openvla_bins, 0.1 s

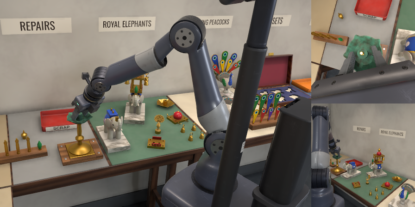R -294 42 1264, -50 56 66, 61 -30 73, 44. Base. Camera 807, 8 -89 -45

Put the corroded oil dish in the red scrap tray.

128 128 128 128 128 128 31 128 128 128
